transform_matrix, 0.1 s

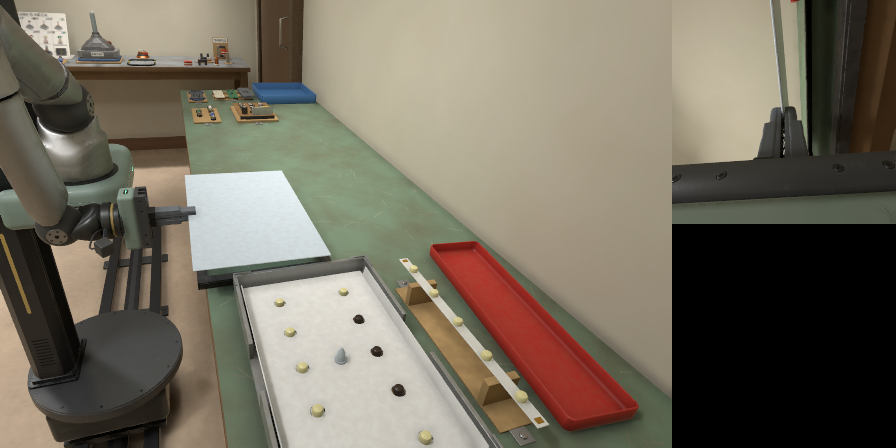R 277 -303 50, 100 -1 -1, -1 -1 -100, 2. Base. Camera 280 -1102 461, 31 82 -48, 94 -33 6
matrix: -0.008 -0.006 1.000 0.277 -1.000 -0.005 -0.008 -0.303 0.005 -1.000 -0.006 0.050; gripper: 0.002
base: 0.000 0.000 0.000

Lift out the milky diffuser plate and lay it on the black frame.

matrix: -0.003 0.003 1.000 0.267 -1.000 -0.003 -0.003 -0.265 0.003 -1.000 0.003 0.035; gripper: 0.000
